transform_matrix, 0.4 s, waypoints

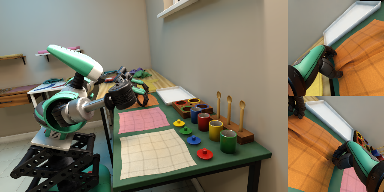R 530 17 794, 6 0 -100, 100 -4 6, 4, tips 15 40 123, 21 58 125, 4 59 125, -12 54 122, -28 56 109. L 564 213 798, 9 0 -100, -99 5 -9, 65, tips 15 -8 124, 21 -88 126, 4 -89 125, -12 -86 122, -27 -89 109. Base. Camera 377 -1005 1189, 16 94 -31, 97 -20 -11
right matrix: 0.039 0.998 0.055 0.530 0.999 -0.039 0.002 0.017 0.004 0.055 -0.998 0.794; gripper: 0.004; thumb: 0.015 0.040 0.123; index: 0.021 0.058 0.125; middle: 0.004 0.059 0.125; ring: -0.012 0.054 0.122; little: -0.028 0.056 0.109
left matrix: -0.050 -0.995 0.088 0.564 -0.999 0.050 -0.001 0.213 -0.004 -0.088 -0.996 0.798; gripper: 0.065; thumb: 0.015 -0.008 0.124; index: 0.021 -0.088 0.126; middle: 0.004 -0.089 0.125; ring: -0.012 -0.086 0.122; little: -0.027 -0.089 0.109
base: 0.000 0.000 0.000

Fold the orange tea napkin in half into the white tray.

right matrix: 0.039 0.998 0.052 0.530 0.999 -0.039 0.001 0.016 0.003 0.052 -0.999 0.792; gripper: 0.006; thumb: 0.015 0.038 0.124; index: 0.021 0.057 0.125
left matrix: -0.050 -0.995 0.083 0.551 -0.999 0.051 0.000 0.214 -0.004 -0.083 -0.997 0.794; gripper: 0.060; index: 0.021 -0.085 0.126; middle: 0.004 -0.085 0.125; ring: -0.012 -0.085 0.122; little: -0.027 -0.087 0.109
